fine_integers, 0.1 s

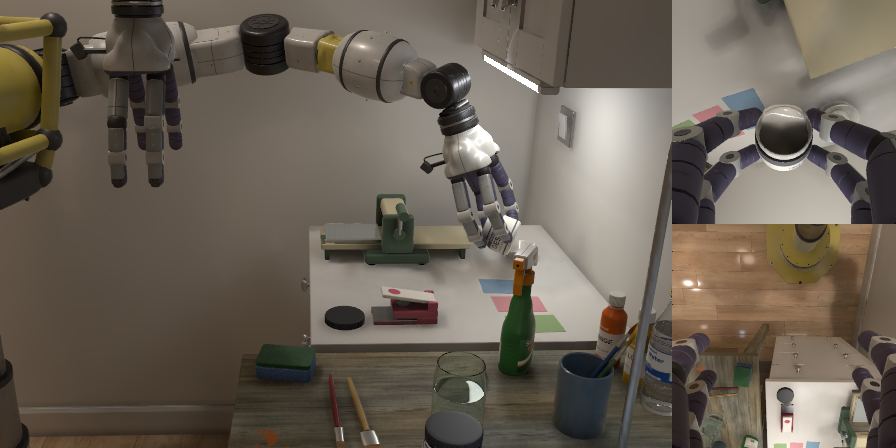R 467 0 338, 0 0 -100, -33 94 0, 202, tips 29 -117 235, 29 116 235, -29 116 235, -29 -116 235. L 1060 441 103, 39 -3 -92, 12 99 2, 56, tips 30 40 234, 29 -42 234, -29 -46 234, -29 46 235. Camera 1107 -1117 675, -24 91 -35, 97 26 1
46707,-36,33848,5222,-30971,-14,20170,2948,-11660,23465,2948,11638,23471,-2948,11638,23471,-2948,-11637,23472,105966,44116,10255,1623,27311,-100,5638,2955,4033,23377,2948,-4166,23358,-2948,-4599,23414,-2948,4628,23478

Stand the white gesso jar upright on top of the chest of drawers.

46740,-69,33842,5221,-30979,-1,20170,2948,-11659,23465,2948,11634,23473,-2948,11634,23473,-2948,-11634,23473,103045,40078,10153,4665,28302,-589,4144,2950,2666,23026,2948,-2056,22827,-2948,-2090,22800,-2948,2053,22851
